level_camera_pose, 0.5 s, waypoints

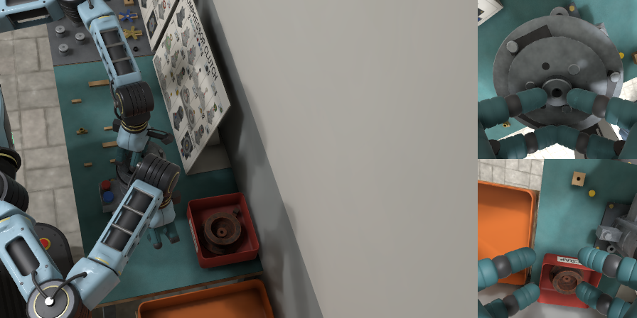R -10 1316 686, 0 100 0, -43 0 90, 32, tips 19 -24 109, 19 24 109, -19 24 110, -19 -24 109. L -72 1350 891, 0 100 0, -24 0 -97, 15, tips 19 15 108, 19 -16 109, -19 -5 107, -19 4 107. Base. Camera 1553, 11 82 55, 99 -13 0
R498829421500600500457500590032t500500500i500500500m500500500r500500500 L482838473500600500476500403015t500500500i500500500m500500500r500500500 B500500500

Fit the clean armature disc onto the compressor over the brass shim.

R498829421500600500457500590033r500499500 L482844473500600500476500403001t500486490i500521479m500519481r500481481
